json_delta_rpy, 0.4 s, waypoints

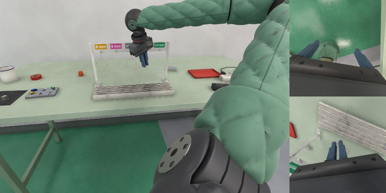R 437 -737 159, -6 -29 -95, 36 88 -30, 9. L 677 -73 162, 0 0 -100, 0 -100 0, 110. Camera 100 -85 407, 39 -76 -52, -89 -46 0

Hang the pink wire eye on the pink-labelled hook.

{"right": {"position": {"x": 59.0, "y": 36.3, "z": 33.5}, "rotation": {"roll": -3.5, "pitch": 10.5, "yaw": 47.7}, "grip": 0.06}, "left": {"position": {"x": -0.3, "y": -0.1, "z": 0.0}, "rotation": {"roll": -0.1, "pitch": -0.1, "yaw": 0.0}}}
